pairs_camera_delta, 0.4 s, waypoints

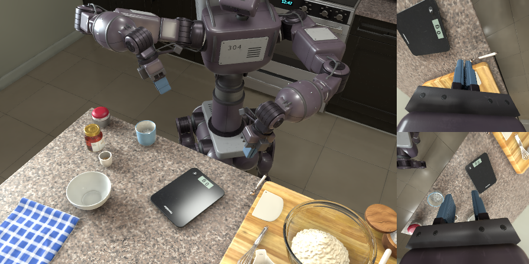R -119 -152 1319, 39 79 47, 32 36 -87, 36. L 170 66 1325, -30 69 66, 90 -1 43, 3. Camera 2044, 1 -72 -70

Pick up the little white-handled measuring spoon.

R: position x=+0 y=+0 z=+0 | L: position x=+22 y=+34 z=+29 rotation rx=-5.3 ry=+24.6 rz=+12.0 grip=+14
